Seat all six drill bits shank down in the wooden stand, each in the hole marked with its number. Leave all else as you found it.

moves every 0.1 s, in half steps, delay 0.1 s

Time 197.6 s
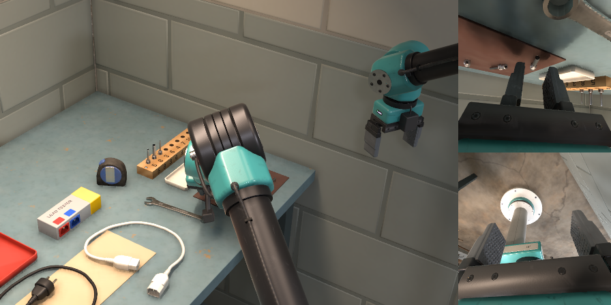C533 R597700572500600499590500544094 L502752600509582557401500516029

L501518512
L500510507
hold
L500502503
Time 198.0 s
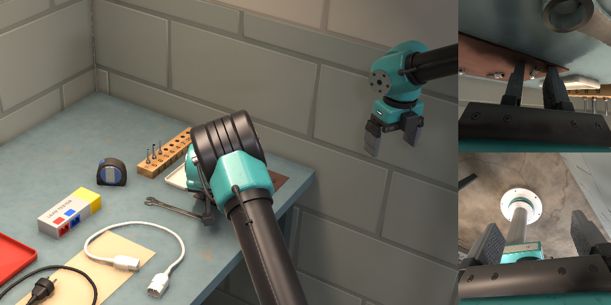C533 R597700572500600499590500544094 L502755602510582557401500517029

hold
L501502502500500500471
hold
L498502501
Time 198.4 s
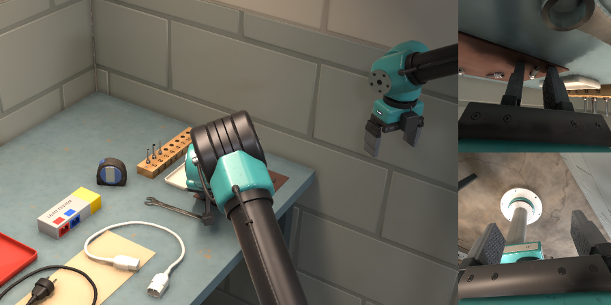C533 R597700572500600499590500544094 L503756602510582556401500517020

hold
hold
hold
hold
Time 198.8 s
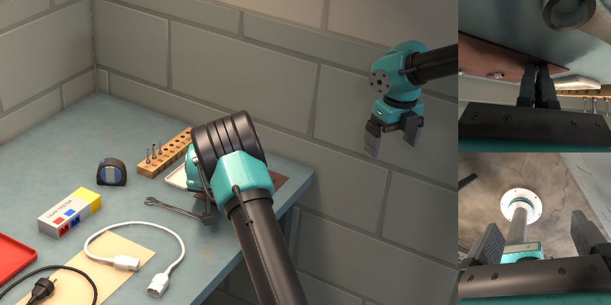C533 R597700572500600499590500544094 L502755602510582557401500517005

hold
L498486501
L498468504499504506500
L494452515499520523500
L486450528497536542500
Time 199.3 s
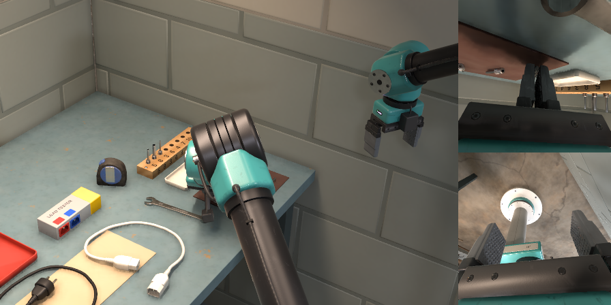C533 R597700572500600499590500544094 L502751603508582556402497520005

L479456538497550557500
L476466545498556564500
L473474550498556568500
L472478553500556570500
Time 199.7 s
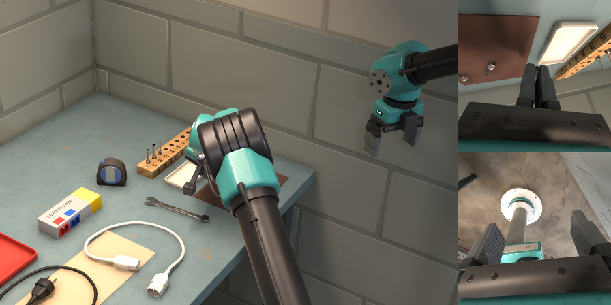C533 R597700572500600499590500544094 L497742611493584554426459554005

L472482556500556570500
L471484559498556571500
L471488559500556570500
L473490557500556570500
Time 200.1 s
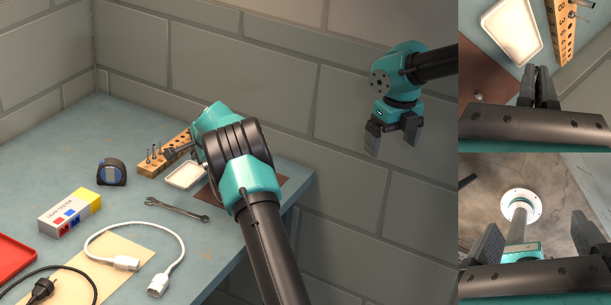C533 R597700572500600499590500544094 L490738625472574561492435576005

L473490557500556570500
L476494558500556570500
L476498555500556570500
L479502556498556571500
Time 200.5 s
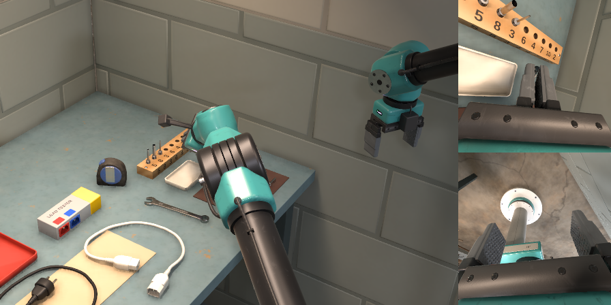C533 R597700572500600499590500544094 L486736636464560571548446569005

L479506553498556571500
L481512549497554570500
L480522547499544556500
L483528548502534543500
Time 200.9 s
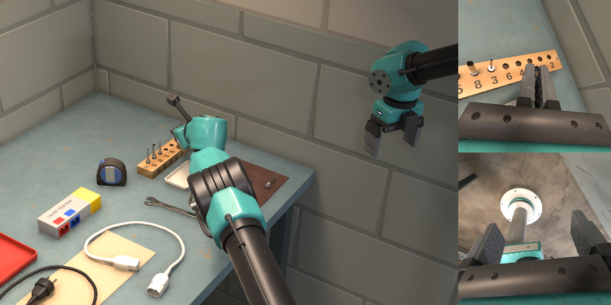C533 R597700572500600499590500544094 L481738646468544584589486542005

L487528540504522529500
L493520525507510512500
L497512512
hold
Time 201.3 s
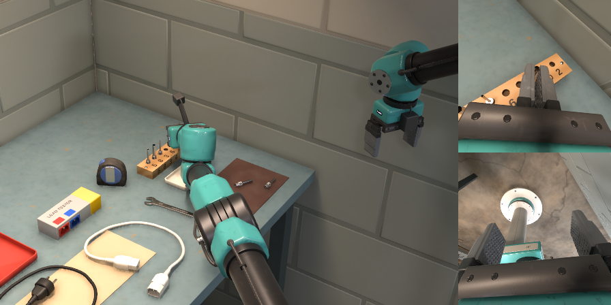C533 R597700572500600499590500544094 L479742653472537589596501529005

L501502502502500499500
L500500500
hold
hold
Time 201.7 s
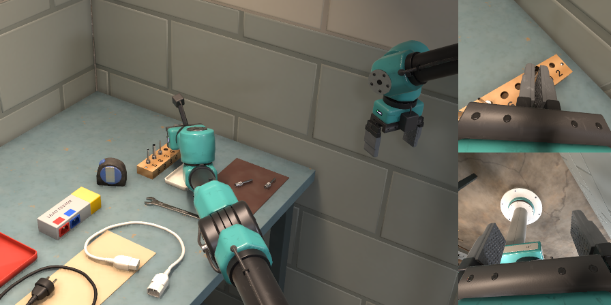C533 R597700572500600499590500544094 L479743654473536589596500529005

L500506500
L500510500
L500510500
L498508501
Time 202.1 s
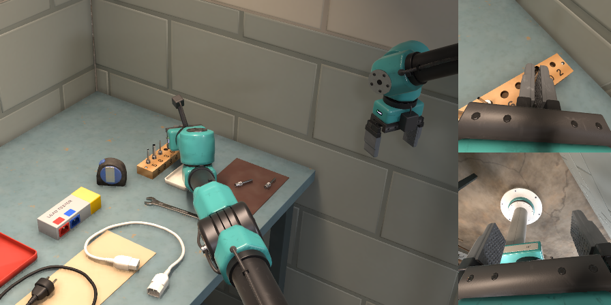C533 R597700572500600499590500544094 L479744654473536589596500529005

L498506501
hold
hold
L500500500
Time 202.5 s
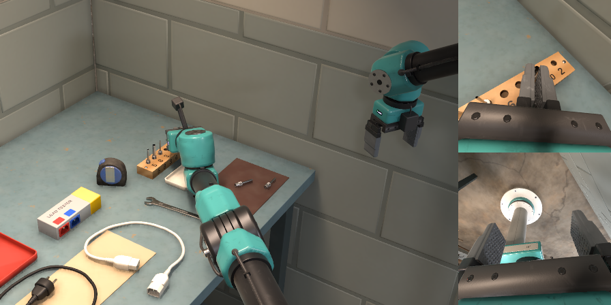C533 R597700572500600499590500544094 L479745654473536589596500529005

L500500500500500500510
L500500500500500500507
hold
hold
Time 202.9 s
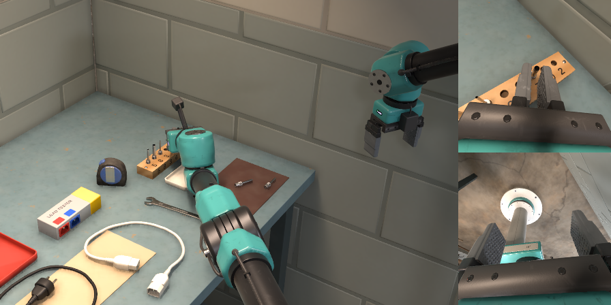C533 R597700572500600499590500544094 L479745654473536589596500529012

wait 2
L500496497
L502498493
L503502488
L503504488
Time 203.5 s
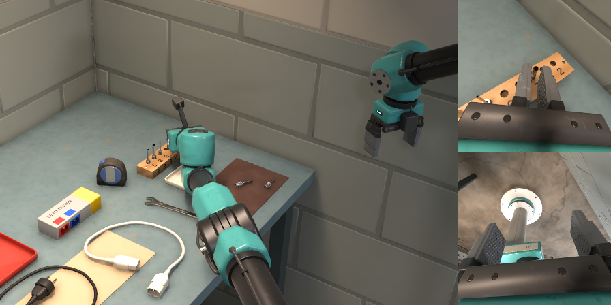C533 R597700572500600499590500544094 L479745652472536589595500530012

L504502489
L501502492
hold
L502500499
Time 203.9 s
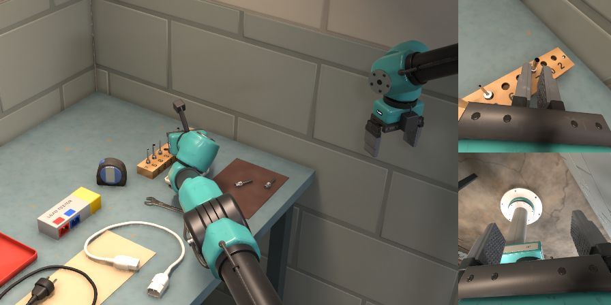C533 R597700572500600499590500544094 L480745651472536589596500530012

L502502499500500500488
L500500500
hold
hold
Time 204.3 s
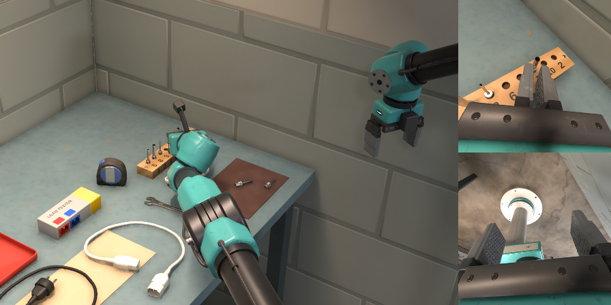C533 R597700572500600499590500544094 L480745651472536589596500530000

hold
L500500503
L499500508
L497500512
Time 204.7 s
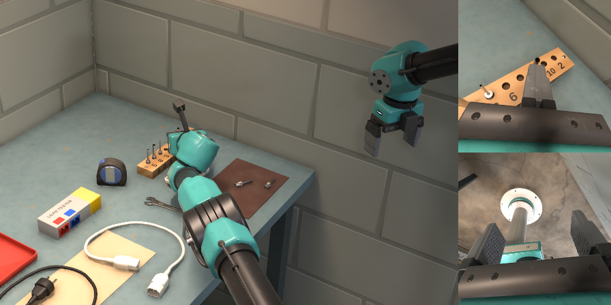C533 R597700572500600499590500544094 L480745651473536589596500529000

L497498512
L497500510
L498500507
hold
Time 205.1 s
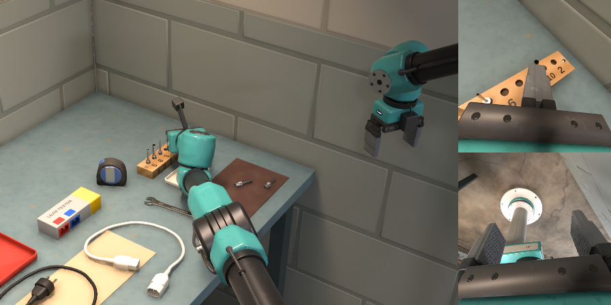C533 R597700572500600499590500544094 L479745653473536589596500529000

hold
hold
hold
L500496497497500500500
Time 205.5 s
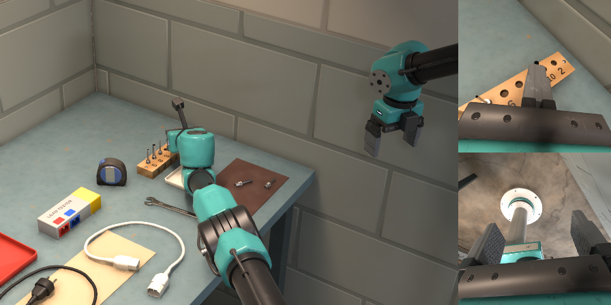C533 R597700572500600499590500544094 L479745654473536589596500529000

L501494492493496498500
L506488481495490494500
L514486472499484488500
R500500500 L515484466504478482500
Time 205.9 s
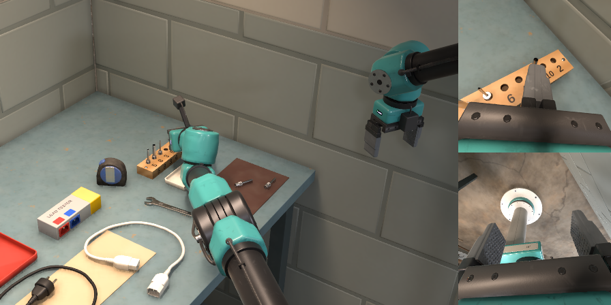C533 R597700572500600499590500544094 L480743650468539586593496536000

L520488470515462469500
L518490474529444459533
L525492477537436453500
L524492475539434451500
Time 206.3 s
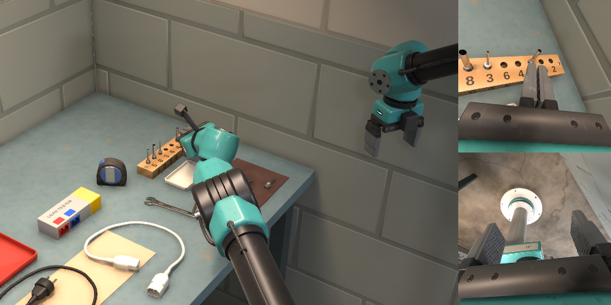C533 R597700572500600499590500544094 L485741644449535578569463562010

L524492472541436455500
L526496468544436455500
L527498465545436454500
L528498464547434455500
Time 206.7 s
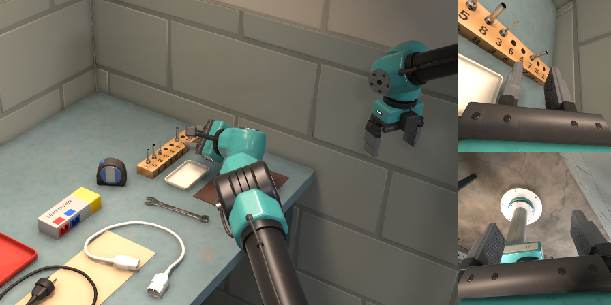C533 R597700572500600499590500544094 L490739637428534560518425564033

L530500463548434457500
L533502463546436458500
L533502463546436458500
L536504461549436459500
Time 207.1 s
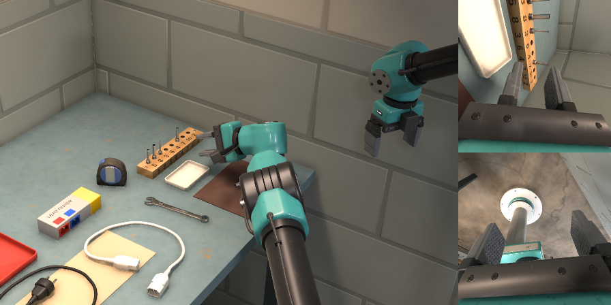C533 R597700572500600499590500544094 L497739630417542536468410530033

L536504461549434459500
L537506463549434459500
L539508466547436460500
L538506467547434460500
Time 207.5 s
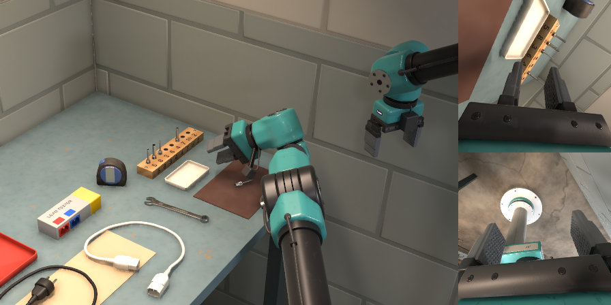C533 R597700572500600499590500544094 L504740622420558515440424475033

L540510470545434459500
L541510472545434459500
L542508476543432461500
L540506480541430462500
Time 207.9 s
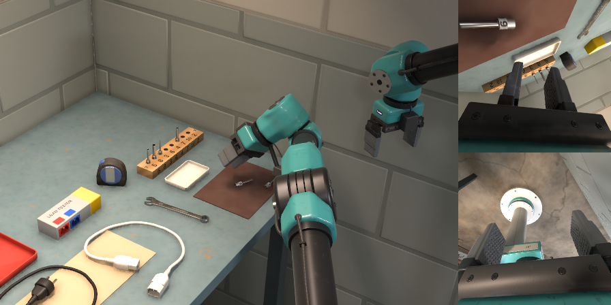C533 R597700572500600499590500544094 L513742616436577502448459425033

L541510482539430461500
L542506486537430463500
L541508492536428461500
L542510496533428461500
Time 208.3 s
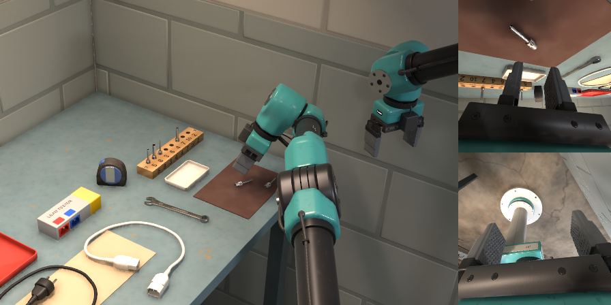C533 R597700572500600499590500544094 L522744613461592498490494401033

L539508499530426460500
L541512502527426460500
L539512506526424461500
L537512510523424461500
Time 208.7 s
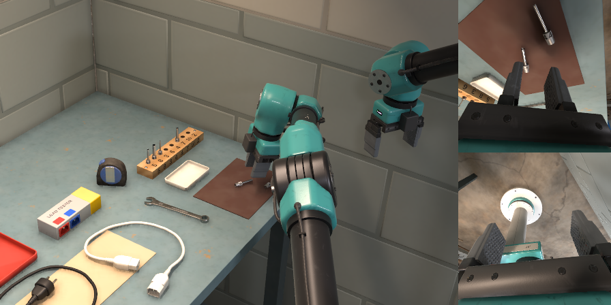C533 R597700572500600499590500544094 L531746613489599505546510412033

L532512509519428461500
L526510508517434465500
L519506506511452474500
L511502504505470484500
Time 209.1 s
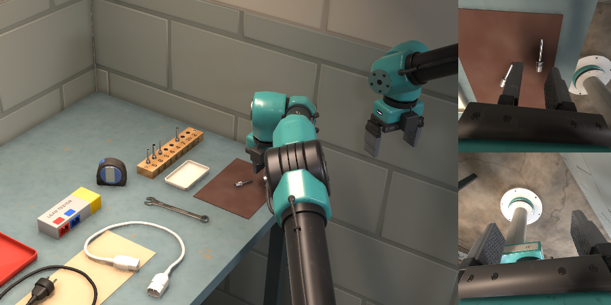C533 R597700572500600499590500544094 L537748615508598516582503443033

L507502502501486492500
hold
L500500500
hold
L500502500
L502514499500502500500
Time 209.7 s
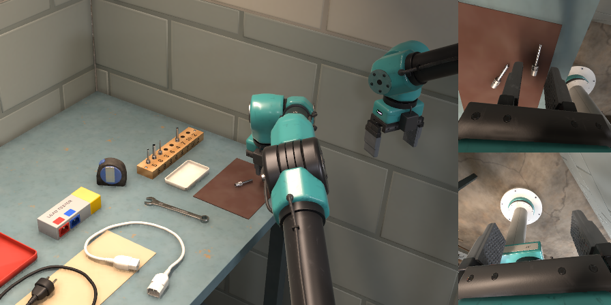C533 R597700572500600499590500544094 L538749615511598517586500448033

L503526498500506500500
L503532498
L502530499
L500524500500502500500
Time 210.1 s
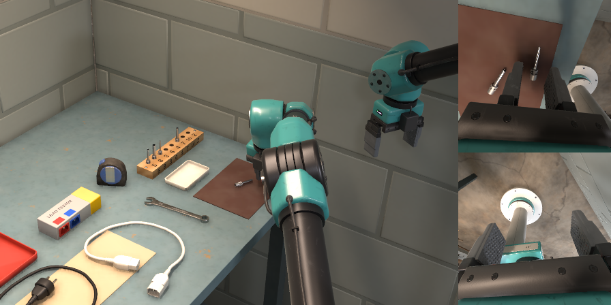C533 R597700572500600499590500544094 L539754615511598517584500446033

L500516500
L500508500
L500504500
L500502500500500500467
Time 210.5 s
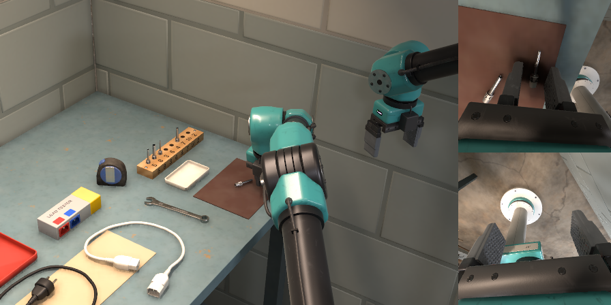C533 R597700572500600499590500544094 L539757615511598517584500446033

hold
hold
hold
hold
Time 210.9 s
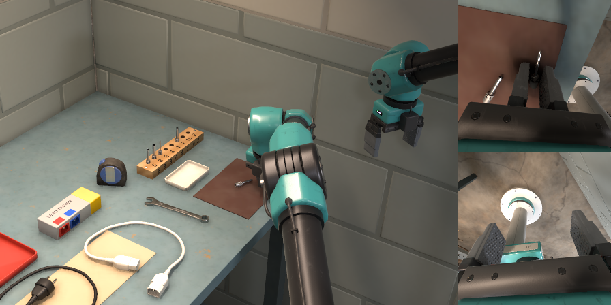C533 R597700572500600499590500544094 L538757615511598517584500445011

hold
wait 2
L500488500
L499472498500502500500
L484454489500514503500
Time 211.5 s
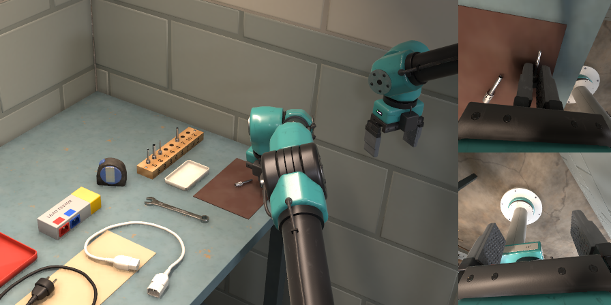C533 R597700572500600499590500544094 L538755615511598517584500445010

L468450477498530504500
L454464465498546501500
L449492455499556498500
L449520455500554497500
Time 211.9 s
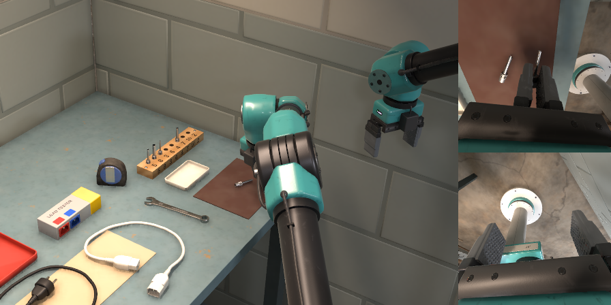C533 R597700572500600499590500544094 L531747609514598513567501426010

L460540463500546497500
L477544479500526497500
L492532493
L499522498
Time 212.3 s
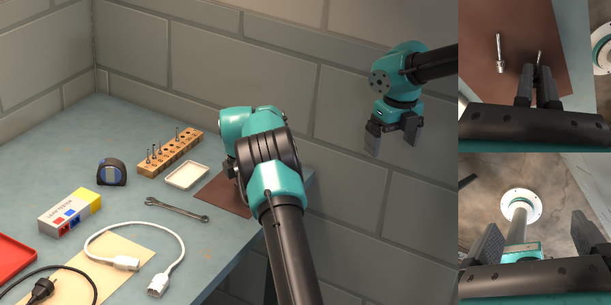C533 R597700572500600499590500544094 L524755603519598509544500410010

L502512499
L503506500
hold
hold
